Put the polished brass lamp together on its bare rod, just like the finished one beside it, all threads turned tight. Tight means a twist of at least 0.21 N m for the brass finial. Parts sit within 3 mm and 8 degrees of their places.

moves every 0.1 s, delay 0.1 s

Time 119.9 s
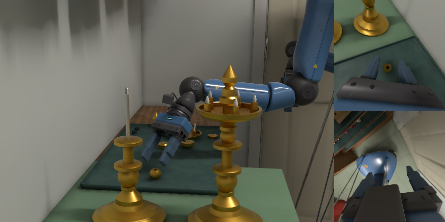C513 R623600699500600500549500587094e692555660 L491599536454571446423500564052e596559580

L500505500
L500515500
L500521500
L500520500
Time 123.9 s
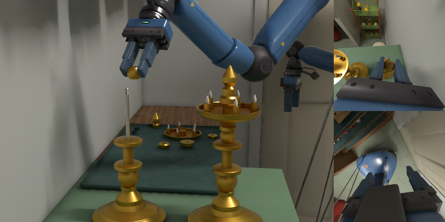C513 R623601699500600500549500587094e692555660 L481535487472571435408500540030e557536554

L493502483
L495504489
L498505495
L500505499
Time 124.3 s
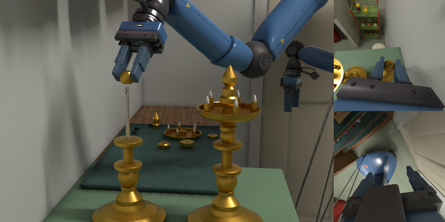C513 R623600699500600500549500587094e692555660 L478537481472571435408500540030e556535552

L500505500
L500505500
L500506500
L501509500
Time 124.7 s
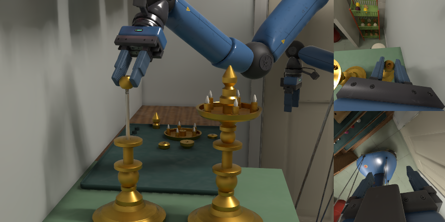C513 R623600699500600500549500587094e692555660 L478539481472571435408500540030e557535552

L501513500
L500520500
L500526501
L500532501
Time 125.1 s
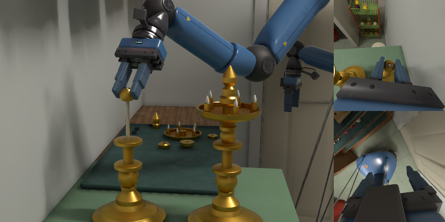C513 R623601699500600500549500587094e692555660 L478548481472571435408500540030e559538554

L500534500
L501532500
L501525500
L500518501
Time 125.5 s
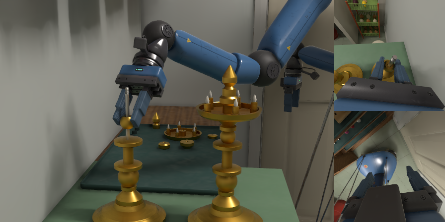C513 R623600699500600500549500587094e692555660 L478561481472571435408500540030e562541555

L500512501500500500516
L500506500
hold
hold
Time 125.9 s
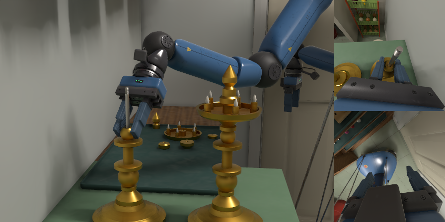C513 R623600699500600500549500587094e692555660 L478565481472571435408500540030e563542556

hold
hold
hold
hold
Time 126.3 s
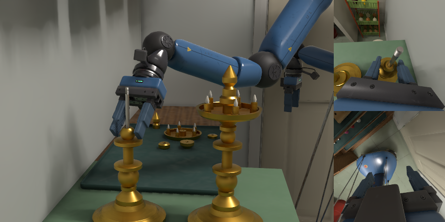C513 R623601699500600500549500587094e692555660 L478566481472571435408500540046e563542556

L504496508
L508492518
L513491530500502500500
L517492541500505500508
